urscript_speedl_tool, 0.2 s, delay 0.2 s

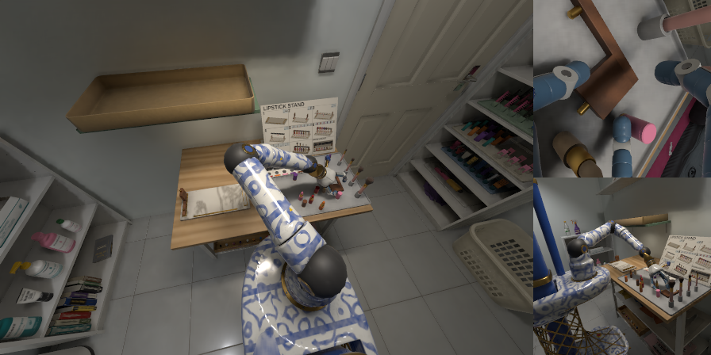R 344 726 495, 70 71 9, 46 -35 -81, 61, tips 0 -38 147, 33 19 147, -33 19 147. Base. Head -11 54. Camera 771, 0 80 59, 100 0 0

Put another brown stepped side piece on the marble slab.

speedl(in_tool([-0.012, -0.008, 0.014, 0.00, 0.00, 0.00]), a=5)
rq_move(145)
set_thumb([0.000, 0.000, 0.000])
set_index([0.000, 0.000, 0.000])
set_middle([0.000, 0.000, 0.000])
set_base([0.000, 0.000, 0.00])
set_head([0.00, 0.00])
